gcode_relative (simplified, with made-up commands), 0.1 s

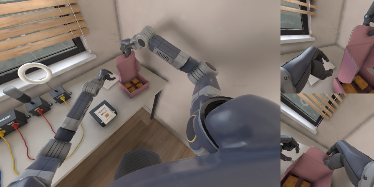R 667 -166 253, 30 9 -95, 91 27 31, 0, tips 16 39 122, 17 56 124, 7 44 73, -10 40 65, -21 39 58. L 663 -47 121, 31 -67 -67, -95 -19 -26, 17, tips 15 -22 124, 16 -66 124, 6 -43 73, -10 -40 65, -21 -39 59. Base. Camera 103 -30 606, 55 -23 -80, -39 -92 0

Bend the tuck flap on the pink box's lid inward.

T1 G91 G1 X-0.5 Y0.0 Z0.8 A0.0 B0.0 C0.0 S1.7
T1 M100 (thumb) 0.3 -2.6 -0.9
T2 G91 G1 X-4.6 Y2.0 Z2.4 A0.7 B1.1 C1.6 S0.7
T2 M100 (thumb) 1.4 -12.7 -3.7
T2 M100 (index) 2.3 13.0 -3.6
T2 M100 (middle) 0.0 -0.1 -2.3
T2 M100 (ring) 1.0 0.1 -2.2
T2 M100 (little) -0.1 1.0 -2.2
